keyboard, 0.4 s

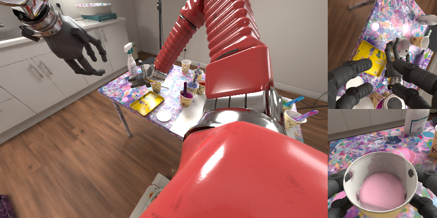R -167 393 594, -57 55 61, 75 3 67, 72, tips 18 -46 147, 18 42 147, -18 38 146, -18 -41 146. L -224 173 360, 5 83 55, 8 -56 83, 26, tips 18 21 147, 18 -21 147, -18 -21 147, -18 21 147. Camera 506, 0 74 67, 100 0 0

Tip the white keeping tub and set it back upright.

R> a26 f55 w18 i5 e8 j2 x15
